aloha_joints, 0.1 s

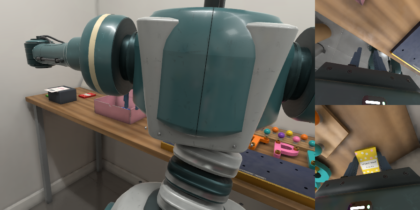R joints 86 54 -120 41 114 -67 -59, 502 -574 13, -1 -1 -100, 67 -74 0, 53. L joints 76 70 -76 131 87 -94 60, 334 264 141, -1 0 -100, 0 -100 0, 34. Torso joints 401. Base. Camera -408 -1 408, 93 20 -31, 23 -97 7
[1.328, 1.227, -1.331, 2.295, 1.521, -1.639, 1.053, 0.31, 1.494, 0.943, -2.093, 0.713, 1.992, -1.174, -1.035, 0.48, 0.401, 0.000, 0.000, 0.000]

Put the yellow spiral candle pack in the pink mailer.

[1.327, 1.228, -1.331, 2.296, 1.520, -1.639, 1.053, 0.31, 1.535, 0.965, -2.094, 0.752, 1.967, -1.197, -1.015, 0.37, 0.401, 0.000, 0.000, 0.000]
